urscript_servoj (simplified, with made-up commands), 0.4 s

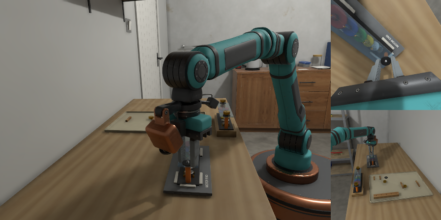R joints -38 30 67 0 83 -2, 764 546 879, -1 0 -100, -64 77 0, 28. Camera 871 1058 1160, -10 -96 -27, -99 12 -5
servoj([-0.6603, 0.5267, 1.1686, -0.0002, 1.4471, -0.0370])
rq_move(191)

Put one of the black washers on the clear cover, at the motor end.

servoj([-0.6605, 0.5243, 1.1757, -0.0003, 1.4347, -0.0368])
rq_move(156)
